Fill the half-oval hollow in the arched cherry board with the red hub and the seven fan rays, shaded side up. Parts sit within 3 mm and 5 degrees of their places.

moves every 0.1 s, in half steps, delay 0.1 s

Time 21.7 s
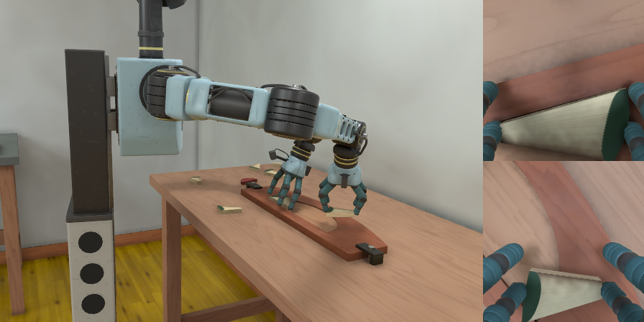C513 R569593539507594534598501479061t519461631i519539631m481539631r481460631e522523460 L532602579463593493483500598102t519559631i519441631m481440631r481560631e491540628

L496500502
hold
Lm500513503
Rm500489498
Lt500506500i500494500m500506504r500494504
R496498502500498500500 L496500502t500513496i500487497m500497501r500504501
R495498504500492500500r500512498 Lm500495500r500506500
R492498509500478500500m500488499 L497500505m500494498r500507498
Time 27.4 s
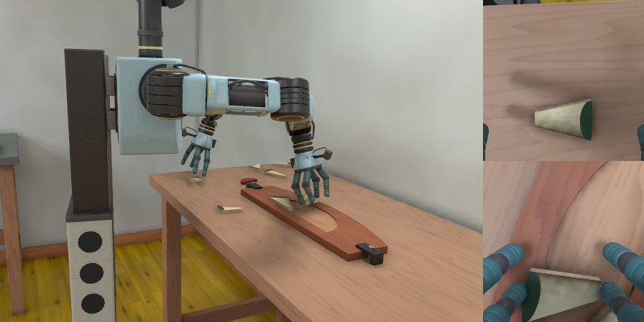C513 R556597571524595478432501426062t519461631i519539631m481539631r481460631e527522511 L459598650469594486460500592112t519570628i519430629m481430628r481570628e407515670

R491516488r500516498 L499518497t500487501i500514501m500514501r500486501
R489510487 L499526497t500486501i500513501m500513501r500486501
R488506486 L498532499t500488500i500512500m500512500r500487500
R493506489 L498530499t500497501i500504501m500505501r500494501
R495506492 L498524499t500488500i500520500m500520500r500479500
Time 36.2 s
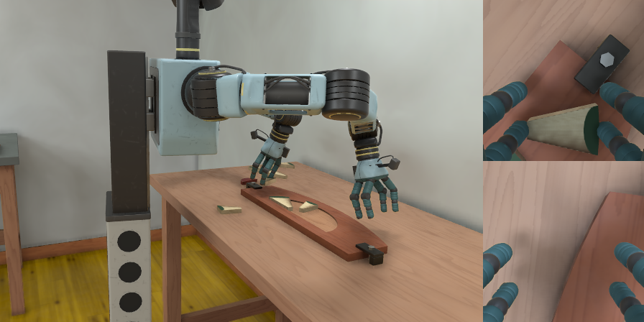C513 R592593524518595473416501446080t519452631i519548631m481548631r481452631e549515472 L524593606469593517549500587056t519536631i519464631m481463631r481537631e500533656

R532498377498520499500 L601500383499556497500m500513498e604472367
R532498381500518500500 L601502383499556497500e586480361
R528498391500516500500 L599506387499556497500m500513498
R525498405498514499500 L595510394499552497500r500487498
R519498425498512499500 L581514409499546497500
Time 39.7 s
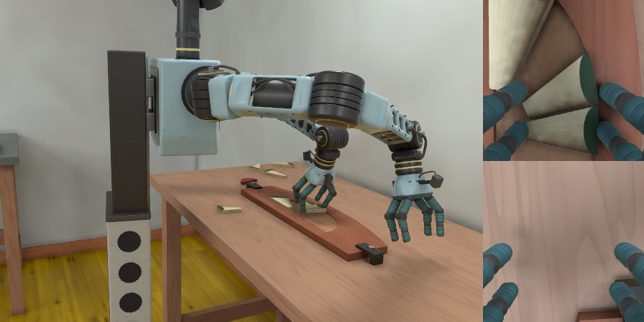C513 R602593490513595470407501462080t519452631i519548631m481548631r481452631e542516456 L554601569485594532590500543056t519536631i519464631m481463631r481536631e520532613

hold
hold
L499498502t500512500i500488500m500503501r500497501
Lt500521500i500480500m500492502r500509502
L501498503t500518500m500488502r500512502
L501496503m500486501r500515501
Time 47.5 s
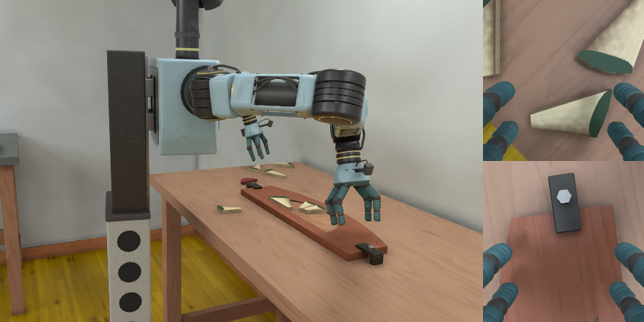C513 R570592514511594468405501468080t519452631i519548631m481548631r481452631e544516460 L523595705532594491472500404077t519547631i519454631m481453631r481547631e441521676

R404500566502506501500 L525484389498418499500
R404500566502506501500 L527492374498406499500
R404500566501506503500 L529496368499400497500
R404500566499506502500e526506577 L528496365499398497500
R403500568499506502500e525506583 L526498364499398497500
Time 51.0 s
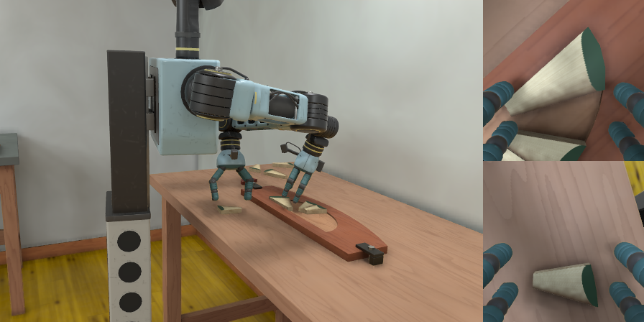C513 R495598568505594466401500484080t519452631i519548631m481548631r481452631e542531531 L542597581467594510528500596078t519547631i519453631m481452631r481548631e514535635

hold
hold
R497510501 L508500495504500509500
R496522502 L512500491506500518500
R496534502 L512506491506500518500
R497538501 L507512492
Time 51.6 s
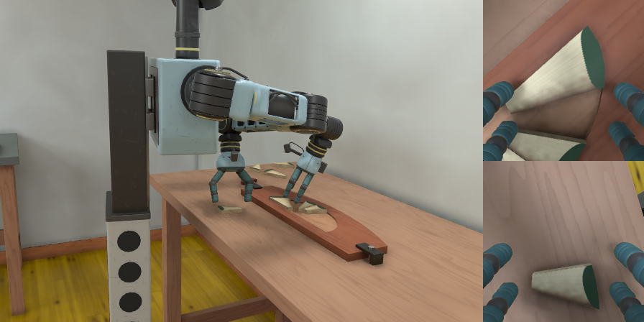C513 R495600568505594466401500484080t519452631i519548631m481548631r481452631e542532531 L543597580462592511528500596078t519547631i519453631m481452631r481548631e515535632

R498532499 L501514491
R498524499 L496514488
R497514498 L495510485
L495508485
R498502499 L496506488
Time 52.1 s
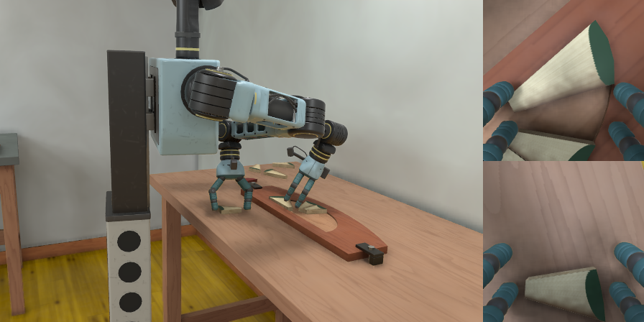C513 R495606568505594466401500484080t519452631i519548631m481548631r481452631e541535531 L543600578459590512528500596078t519547631i519453631m481452631r481548631e516537628

L497506493
hold
L499504502
hold
hold
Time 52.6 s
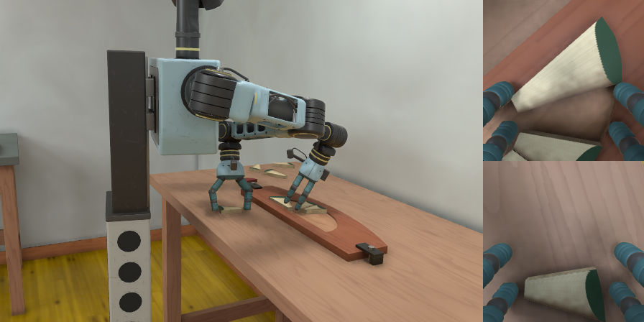C513 R495606568505594466401500484080t519452631i519548631m481548631r481452631e540535531 L543601577459590512528500596078t519547631i519453631m481452631r481548631e516537627

L499500502
hold
hold
L498498499
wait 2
Rt500504500i500495500m500495500r500504500 Lt500511500i500488500m500489500r500511500
L497498501t500513500i500486500m500487500r500513500
Rt500504500i500495500m500495500r500504500 L499498502t500511500
Rt500504500i500495500m500495500r500505500 L499496502
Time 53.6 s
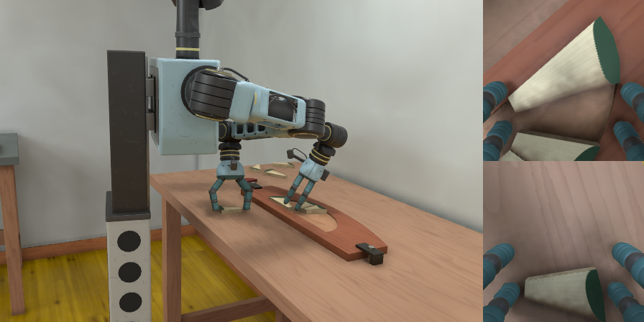C513 R495606568505594466401500484074t519455631i519545631m481545631r481455631e540535531 L543601578459590512528500596095t519556631i519445631m481445631r481555631e516537627

Rt500504500i500495500m500495500 L499494502i500498500
Rt500504500r500505500 L498488499
R498492499t500505500i500491500m500491500r500509500 L498482499
R498484499t500511499i500482498m500481498r500519498 L498474499
R498470499t500514498i500477496m500475496r500524496 L498470503
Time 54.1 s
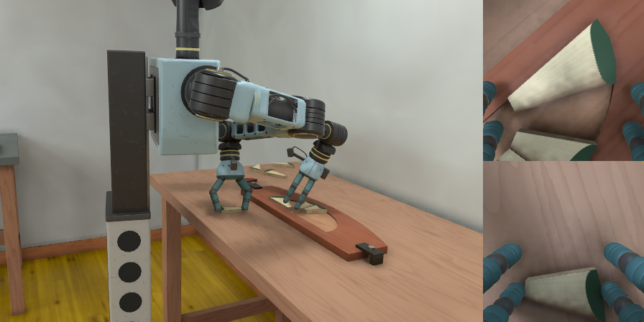C513 R495606568505594466401500484061t519461631i519538631m481540631r481459631e540535531 L543600578459590512528500596105t519561631i519439631m481440631r481560631e516537628

R498460499t500497500i500506500m500499500r500501500e507476500 L499466513500502500500e501476514
R502452497498506499500m500501500r500501500 L498468534500508500500e501462526
R507450497498512499500 L499472560500514500500
R518452494498528499500t500497500m500499500r500503500 L499480591498522499500
R526460492500546500500m500498500 L500488617499530497500
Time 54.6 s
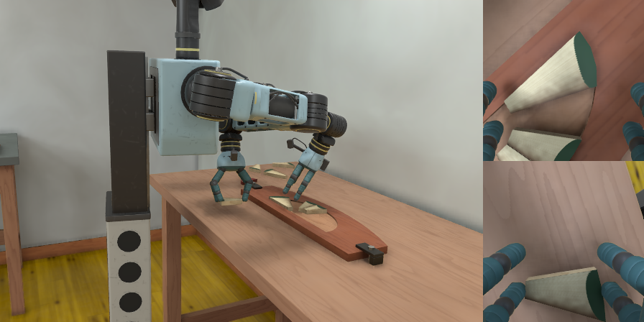C513 R496598568505594466401500487058t519462631i519536631m481541631r481459631e542531531 L543594583460591514532500595105t519561631i519439631m481440631r481560631e516531632

R539474489500568500500m500497500 L499494637499534497500
R549486488500584500500 L498496646501538498500
R557494487500594500500r500504499 L500498652501538498500
R559498487500598500500m500496499 L500500652501540498500
R561498488498600499500e525502417 L499498653501540498500
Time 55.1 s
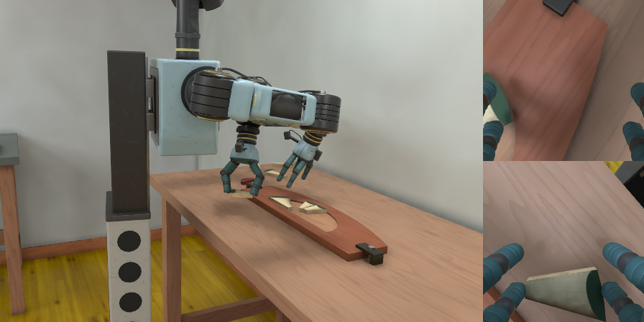C513 R503593567489594468405500532061t519461631i519539631m481541631r481460631e548530519 L544592610465591521553500585105t519561631i519439631m481440631r481560631e508527649

R560500490498600499500m500495500r500504500e520500416 L499498653499540497500
R563500492501600498500m500495500e516498416 L499498653499540497500
R565500493501602498500 L500498654501538498500
R566500491500602500500m500495500r500505500 L500500654501540498500
R568498492500602500500 L501500653501540498500
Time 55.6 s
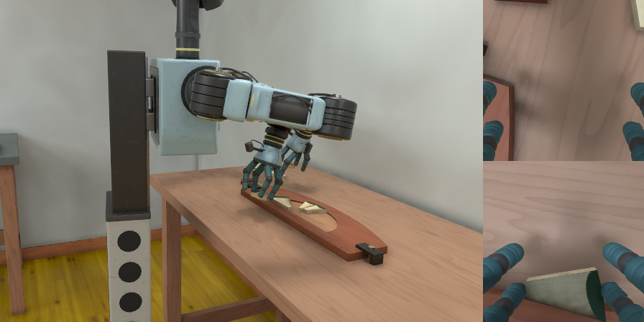C513 R517593565470594485456500590061t519461631i519539631m481540631r481460631e552531498 L544592644474592529575501566105t519561631i519439631m481440631r481560631e492523665

R570498493500600500500 L501498653499540497500
R570498493501600498500m500494500r500506500e496494425 L501498653499538497500
R572500492501600498500 L500498654501538498500
R574500493501602498500 L500498654501540498500
R575500492500602500500 L500498654501540498500
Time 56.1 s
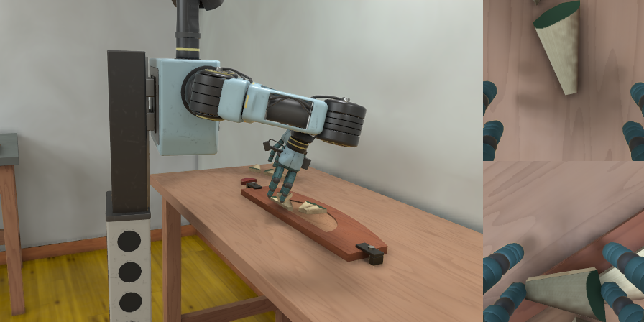C513 R530593565467594506518500598061t519461631i519539631m481540631r481460631e552531486 L545593672483593532589501545105t519561631i519439631m481440631r481560631e482522670

R577500493500602500500m500493500r500506500 L501500653499540497500
R578500491500600500500r500507500 L503500654499540497500
R579502489501600498500e487494455 L501504653499540497500
R577504488501598498500e489492461 L503508646501538498500
R575510487501594498500m500493500e491492469 L502514637501536498500
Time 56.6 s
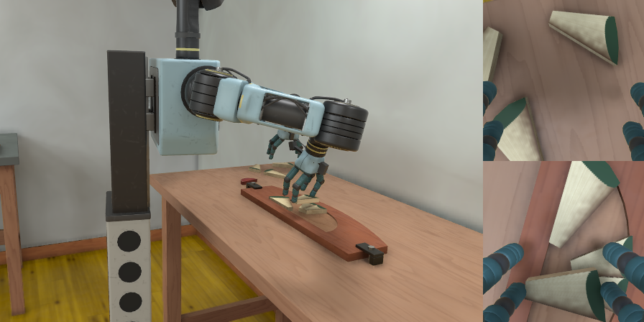C513 R546593564479594526578501562061t519461631i519539631m481540631r481460631e549531474 L546593703492594534598501519105t519561631i519439631m481440631r481560631e477522673

R563514489501582498500e492502479 L501518615501530498500
R551518489501566498500m500492500r500508500e494506487 L501518592502524497500
R533516492501544498500e497504493 L502516559502516497500
R520512494501526498500e498506496 L501512533
Re500502500 L499508513503504499500
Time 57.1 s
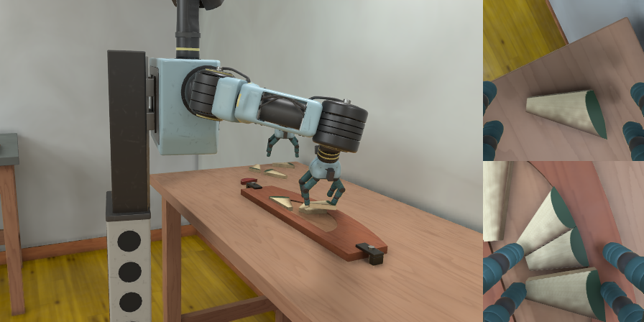C513 R560596562496594533599500511061t519461631i519539631m481540631r481460631e548531470 L547597727500594533600500499105t519561631i519439631m481440631r481560631e483526670

Rr500508500
L498500499
R499500497500500500500m500491500
hold
Rr500509500
Rm500491499
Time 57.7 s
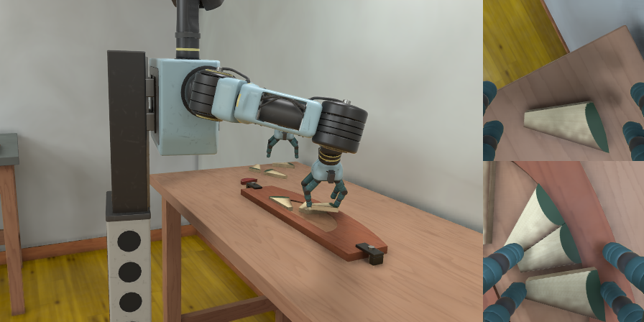C513 R561597562498594534600500508061t519461631i519539631m481540631r481460631e548531469 L547598728501594534600500497105t519561631i519439631m481440631r481560631e483527669

hold
L499496495
Rm500491499
Rr500510499
L498496496
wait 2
R496506500m500490499r500510499 L498510496t500497501i500504501m500504501r500496501
R494514499498498499500 L496522495t500489502i500517503m500516503r500484503
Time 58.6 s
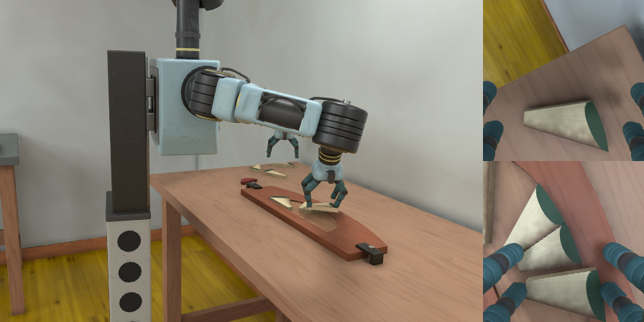C513 R561597562498594534600500508061t519461631i519539631m481540631r481461631e548531469 L547598728501594534600500497105t519561631i519439631m481440631r481560631e483527669

R489518498 L496534495t500496501i500506501m500505501r500495501
R487518499 L498538496t500489502i500517502m500517502r500483502
R482512499 L498532496t500500499i500500499m500500499r500500499
R483508497r500510498 L499522495t500493500i500510500m500510500r500490500
R488506497m500489499 L498512496t500506498i500490498m500490497r500511497
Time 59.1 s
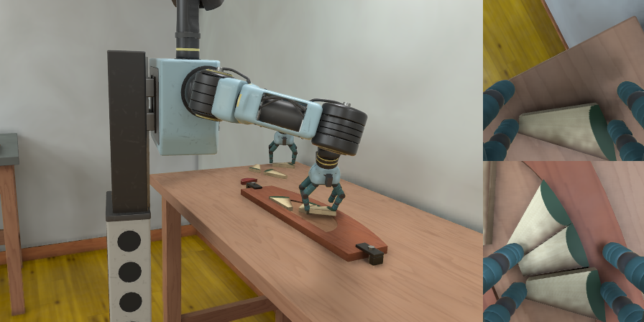C513 R559600563498594533600499509061t519461631i519539631m481540631r481461631e548532470 L547604728501594534600500497080t519550633i519454633m481453634r481547634e485530668

R492506498 L498506496i500490498m500489497r500511497
R498506499r500511499 Lt500507499m500489497r500512497
Lm500496499r500504499
hold
R502500497 Lm500502501r500498501
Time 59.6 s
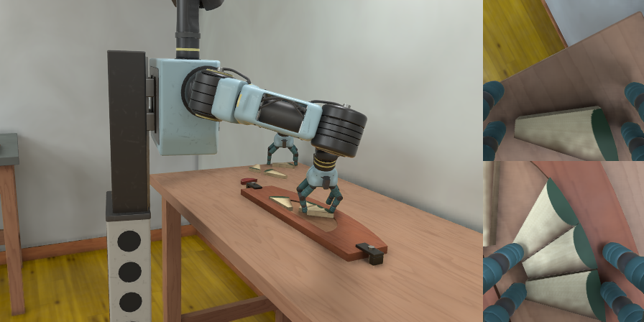C513 R558601563498594533600499509061t519461631i519539631m481540631r481461630e547533470 L547606728501594534600500497096t519556631i519445631m481442630r481559630e486531668

hold
Rm500488499r500511500
hold
hold
Rt500488500i500512500m500501500r500499501 L498498496498502499500t500496500i500505500m500505500r500495500
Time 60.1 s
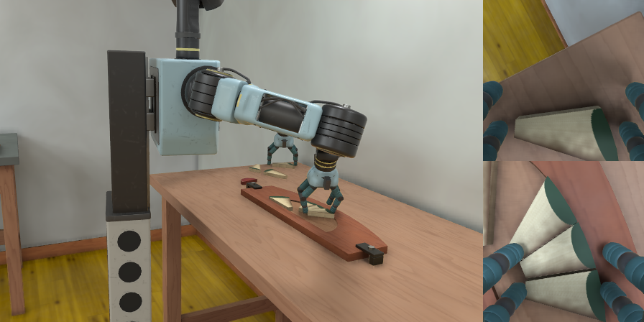C513 R558601562498594533600499509061t519461631i519539631m481539631r481461631e547533470 L547606728501594534600500497097t519557631i519444631m481444631r481557631e486531668

R499498497t500487500i500513500m500505501r500495502 L499498495
R501496498m500507501r500493501 Lt500496500i500505500
Rm500508500r500492500 L499496495500502500500t500496500i500505500m500505500r500495500
R501494498m500508499r500492499 L498496496t500496500i500504500m500505500r500495500
R499492497m500506499 L498494496t500496500
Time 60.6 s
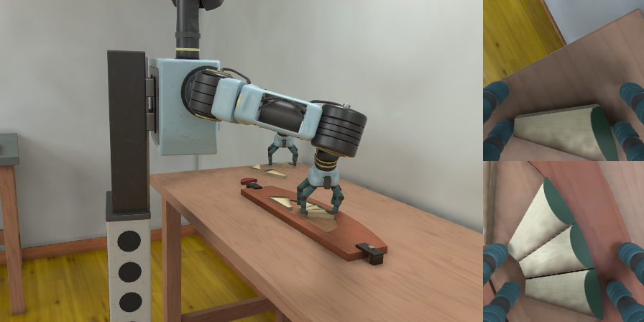C513 R558601562498594533600499509086t519449631i519551631m481547632r481453632e547533470 L547606727501594534600500496085t519551631i519450631m481450631r481551631e485531668

R499488497 L497490498t500495501i500509501m500509501r500491501
R499484497 L497482498t500489500i500519500m500519500r500481500
R499480497 L498468496t500486500i500523499m500524499r500476499
R498476496m500501500 L499458495t500503499i500494499m500500499r500499499
R500474493500502500500 L498448487
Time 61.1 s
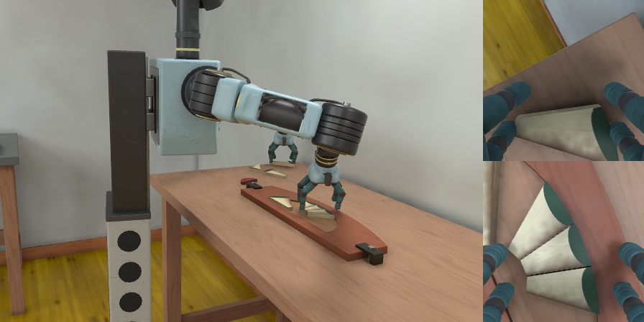C513 R559598562498594533600499509087t519448631i519551631m481551631r481449631e548532470 L547603727501594534600500496053t519538632i519469631m481452631r481548631e484530668

R502474485 L498446476m500501500r500499500
R507476474500506500500 L499450451500502500500
R511478458500508500500 L503458422500504500500i500497500
R517484440500512500500 L506472389500506500500
R522488425500514500500 L509482365500508500500m500503500r500497500
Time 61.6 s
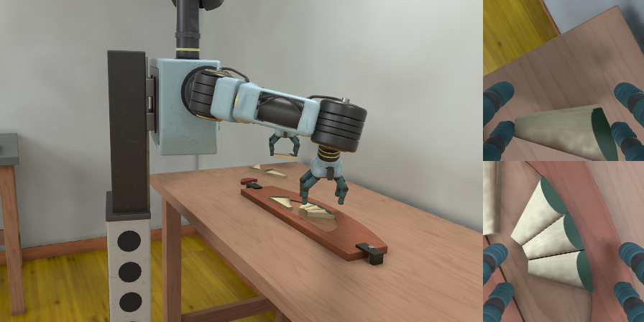C513 R560593557499594533600499504087t519448631i519551631m481552631r481449631e545529464 L548593717502594534600500494079t519548631i519453631m481451631r481549631e476523673

R528494412500518500500 L510492347498510499500
R531498402500520500500e457484432 L511496338498510499500m500504500
R533500396500520500500 L511498334497510501500m500504501r500496501
R534500394500520500500 L510498333497508501500e525490494
R533500391499520502500 L510498333499508502500m500504501e535492488
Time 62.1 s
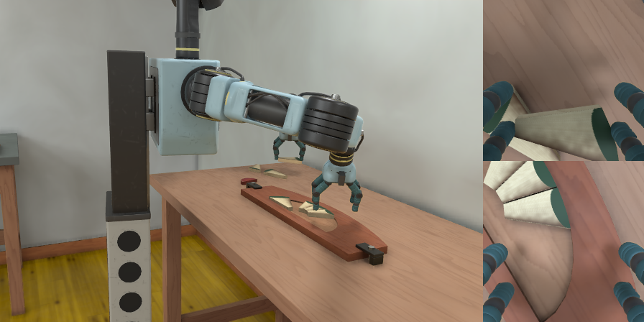C513 R566592540503594533600499493087t519448631i519551631m481552631r481449631e538527452 L550592689505594534599499488079t519548631i519453631m481451631r481549631e473522674

R533500391499522502500 L510498333499508502500
R533500391500522500500 L510498333499510502500m500505500r500495500
R532500393500522500500 L510500333497510501500
R533500396498520499500 L511500334497510501500
R530500399498520499500 L510500336497510501500m500505500
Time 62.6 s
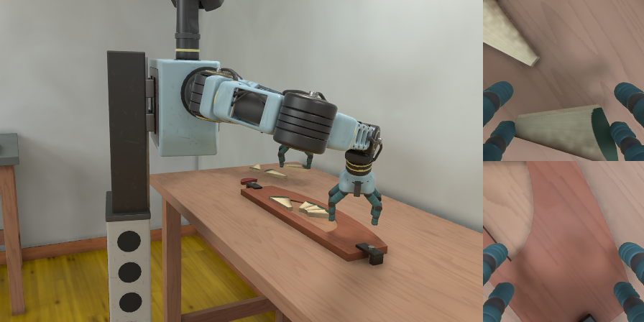C513 R573593518507594533597500478087t519448631i519551631m481552631r481449631e526525440 L553592656507594534598499482079t519548631i519453631m481451631r481549631e481522671

R529500410498518499500 L510500336497510501500
R523500423500516500500 L510500336499510502500m500506500r500494500
R517500440500512500500 L510498336500510500500r500494501
R511500455500508500500 L510498336498508499500m500506501e587508417
R508498472498506499500 L509498337498508499500e583508410
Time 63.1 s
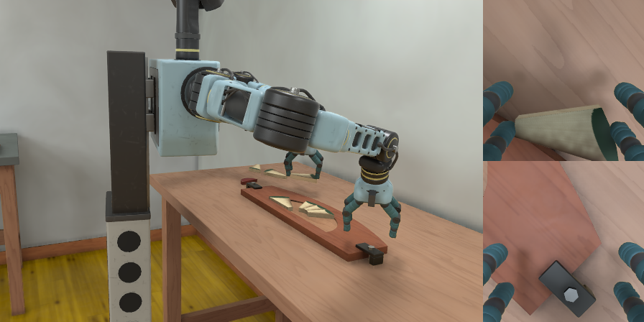C513 R579593501511594532594500467087t519448631i519551631m481552631r481449631e517523434 L556592622509594534597500475079t519548631i519453631m481452631r481549631e498524660

R502498485 L508500339498508499500e580508399
L508500339498510499500r500493500
R498498499 L511498338498510499500m500507500
L509498337497510501500
L508500339498510499500
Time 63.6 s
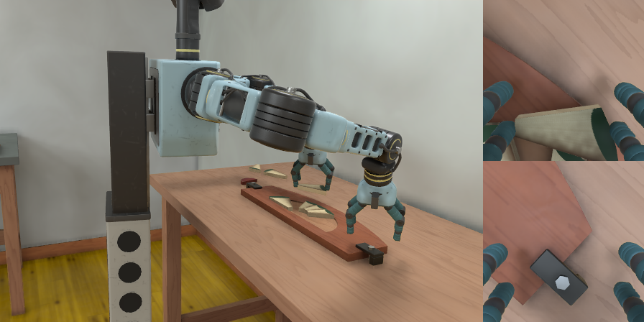C513 R580593498512594531594499465087t519448631i519551631m481552631r481449631e516523433 L558592589511594533595500470079t519548631i519453631m481452631r481548631e514526639

L508504344498510499500
L507510353498510499500
L507514373498508499500
L505516398498506499500m500508500r500493500
L504516432
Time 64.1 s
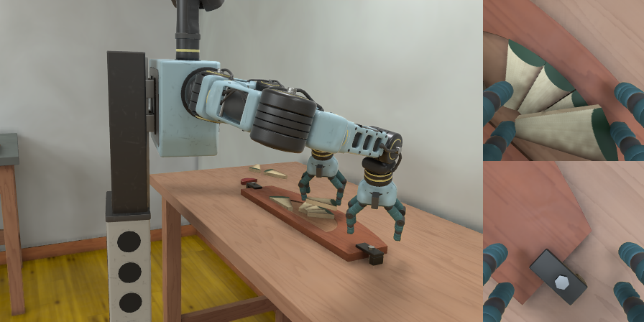C513 R580593498512594531594499465087t519448631i519551631m481552631r481449631e516523433 L561594559512594532593500464079t519548631i519453631m481452631r481548631e521528612

L500514461m500508501r500492501
hold
hold
hold
hold
Lr500491500
